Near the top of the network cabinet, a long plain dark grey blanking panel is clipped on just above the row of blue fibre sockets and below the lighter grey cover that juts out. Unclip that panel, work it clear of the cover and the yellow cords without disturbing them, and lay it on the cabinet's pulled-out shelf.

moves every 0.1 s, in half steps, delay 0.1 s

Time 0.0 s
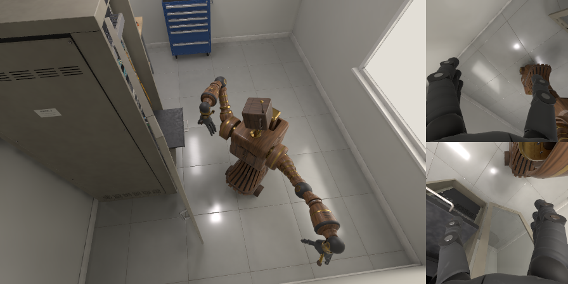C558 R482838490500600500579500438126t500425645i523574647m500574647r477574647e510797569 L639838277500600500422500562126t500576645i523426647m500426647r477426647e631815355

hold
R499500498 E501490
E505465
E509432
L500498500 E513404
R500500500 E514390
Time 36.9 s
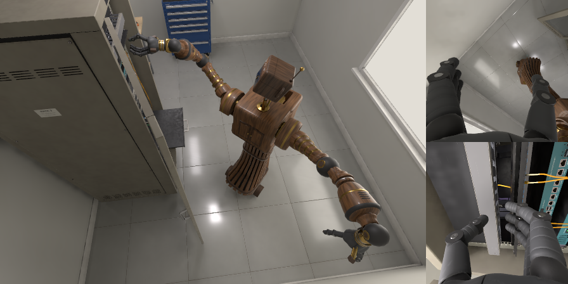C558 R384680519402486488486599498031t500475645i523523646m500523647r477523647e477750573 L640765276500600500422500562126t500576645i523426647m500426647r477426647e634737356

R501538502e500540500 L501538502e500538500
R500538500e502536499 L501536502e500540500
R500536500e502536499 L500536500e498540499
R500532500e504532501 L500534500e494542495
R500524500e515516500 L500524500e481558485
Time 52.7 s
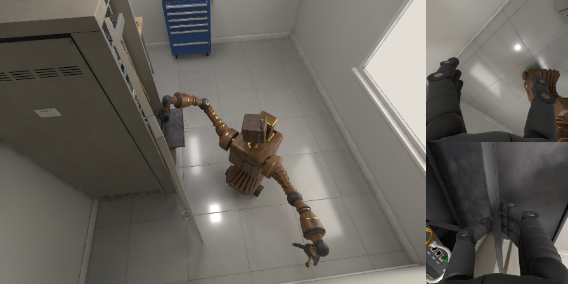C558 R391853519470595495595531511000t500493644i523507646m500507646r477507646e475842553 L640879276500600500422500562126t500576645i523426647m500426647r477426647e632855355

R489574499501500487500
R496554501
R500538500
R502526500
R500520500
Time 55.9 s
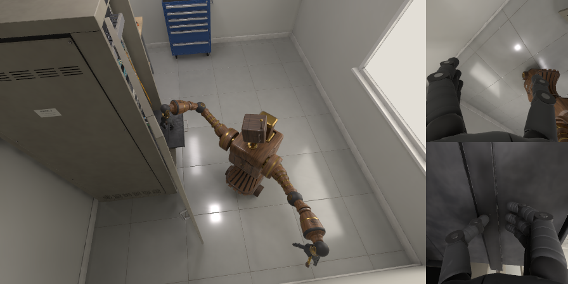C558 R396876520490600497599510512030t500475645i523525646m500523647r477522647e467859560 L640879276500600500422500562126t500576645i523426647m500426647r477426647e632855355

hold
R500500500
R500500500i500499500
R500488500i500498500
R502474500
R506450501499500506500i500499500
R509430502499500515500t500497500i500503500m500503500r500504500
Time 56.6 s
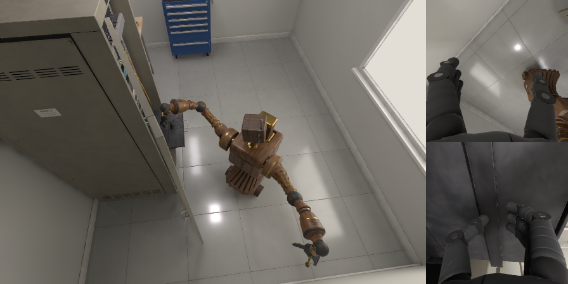C558 R397872520490599497599510512031t500475645i523523647m500524647r477523647e468856559 L640879276500600500422500562126t500576645i523426647m500426647r477426647e631855355

R515418502498500523500t500496500i500504500m500504500
R521414503495500528500t500497500m500503500r500503500
R528414503496500532500t500494500i500506500m500506500r500505500
R534418504496500532500t500497500i500503500m500503500r500503500
R538424505497500530500t500490500i500510500m500509500r500510500
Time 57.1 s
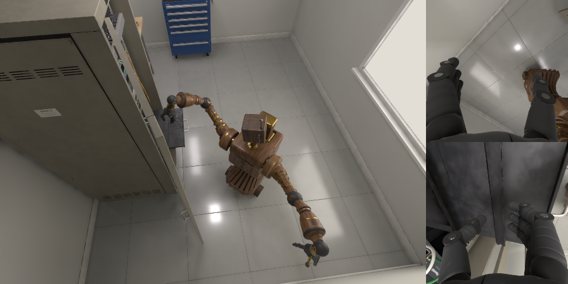C558 R402849520466594495593535511041t500470645i523529647m500529647r477529647e479845560 L640879276500600500422500562126t500576645i523426647m500426647r477426647e631855355

R539432507497500528500t500497500i500503500m500502500r500503500
R532446504497498521500t500490500i500509500m500509500r500510500
R526462504498498515500t500488500i500511500m500511500r500511500
R515480501
R504494501
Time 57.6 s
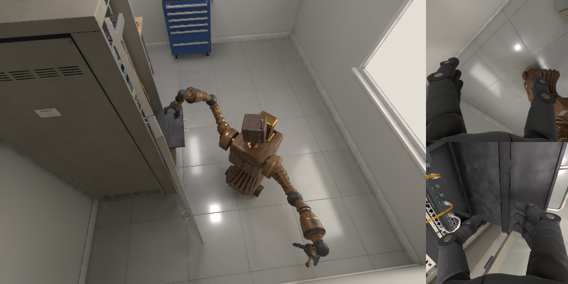C558 R410834521447585492584553511064t500459645i523541647m500540647r477541647e491841565 L640879276500600500422500562126t500576645i523426647m500426647r477426647e631855355

hold
hold
hold
hold
hold
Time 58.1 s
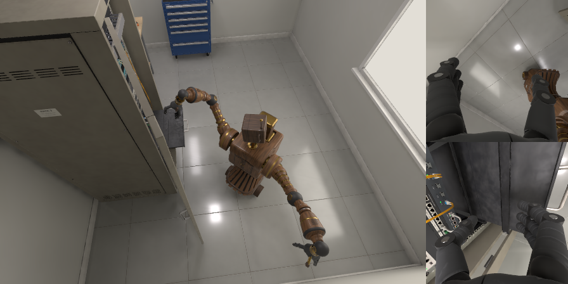C558 R410834522447585492584553511072t500454645i523544647m500544647r477544647e492841565 L640879276500600500422500562126t500576645i523426647m500426647r477426647e632855355

hold
hold
hold
hold
hold
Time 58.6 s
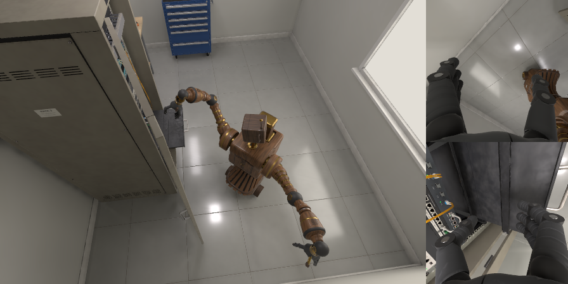C558 R410834522447585492584553511072t500454645i523544647m500544647r477544647e492841565 L640879276500600500422500562126t500576645i523426647m500426647r477426647e631855355

done
